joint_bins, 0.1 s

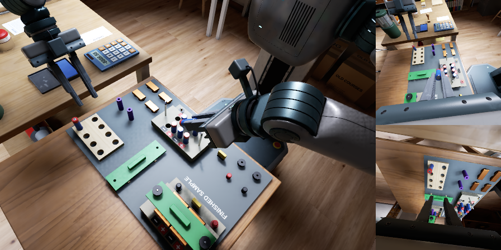R joints 92 41 -90 72 -60 76 -64, 719 -206 175, -3 54 -84, -100 -4 1, 34. L joints 93 46 -85 110 -69 59 -27, 576 68 225, 3 -64 -77, -100 -4 -1, 17. Torso joints 576. Camera 825 264 662, -44 -37 -82, -73 68 8

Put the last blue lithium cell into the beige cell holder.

129 122 122 123 119 130 129 67 133 114 121 126 122 133 142 0 128
